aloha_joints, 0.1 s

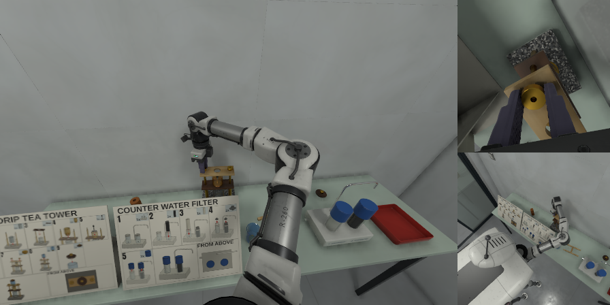R joints 32 106 -92 88 -73 89 -22, 783 128 248, 0 0 -100, 98 -21 0, 25. Torso joints 670. Base. Camera 258 2 700, 82 2 -57, 2 -100 0
[0.553, 1.853, -1.605, 1.533, -1.282, 1.546, -0.384, 0.23, 0.670, 0.000, 0.000, 0.000]

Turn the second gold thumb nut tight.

[0.552, 1.883, -1.635, 1.537, -1.255, 1.523, -0.006, 0.00, 0.670, 0.000, 0.000, 0.000]
